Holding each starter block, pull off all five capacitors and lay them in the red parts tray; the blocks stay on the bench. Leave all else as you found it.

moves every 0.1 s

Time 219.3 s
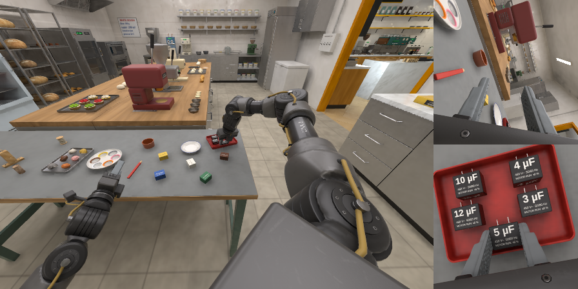C536 R511634436486592537594500535037e563550371 L404605357488500599550413506046e393621229

R500500499500500500507
hold
hold
hold
hold
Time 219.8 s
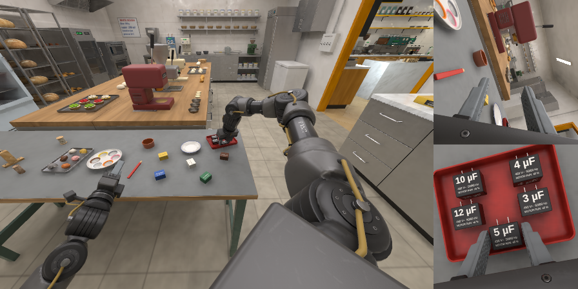C536 R511634436486592537594500535044e563550371 L404605357488500599550413506046e393621229

R500486500
R500471499
R500454496
R502445494500500500540
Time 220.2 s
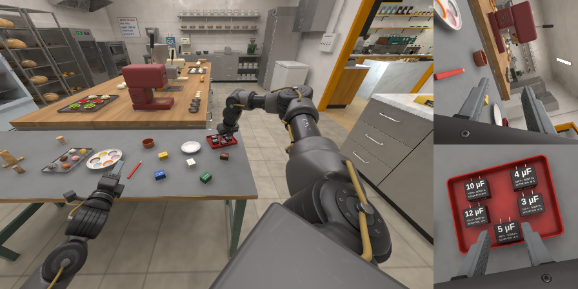C536 R511623436486592537594500535044e565545370 L404605357488500599550413506046e393621228

R503451494500500500540e505477495
R502464494500500500540
R501481497500500499540
R501494500499500499540
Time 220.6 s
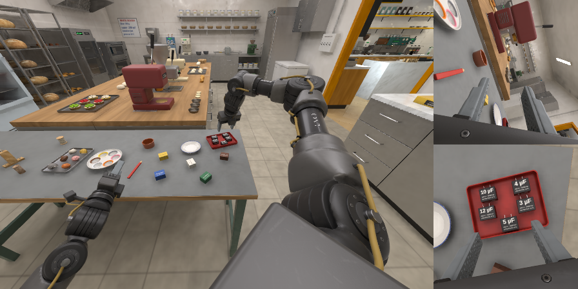C536 R512607434486592537594500535077e567538369 L404605357488500599550413506046e393621229

R500500500499500500533
hold
hold
hold
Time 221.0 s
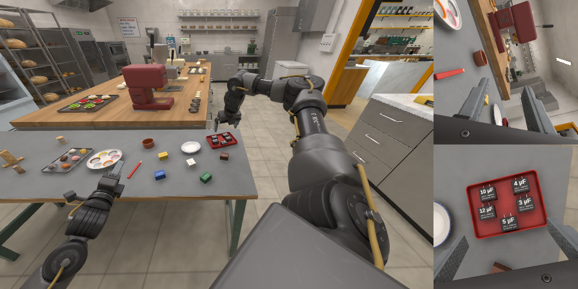C536 R512607434486592536594500535110e567538368 L404605357488500599550413506046e393621229

R500500500
hold
hold
hold
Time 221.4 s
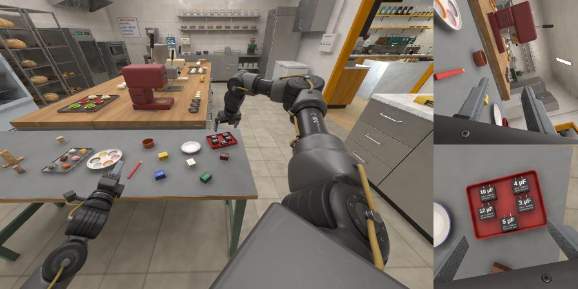C536 R512607434486592536594500535110e567538368 L404605357488500599550413506046e393621229

hold
hold
hold
hold
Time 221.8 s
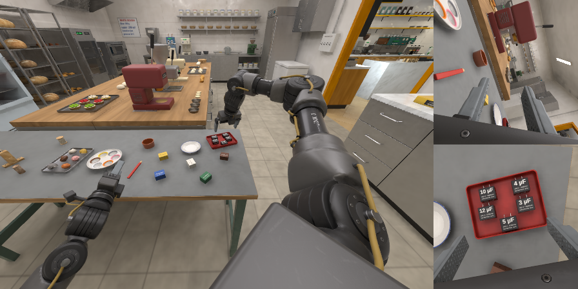C536 R512607434486592536594500535110e567538368 L404605357488500599550413506046e393621229

done
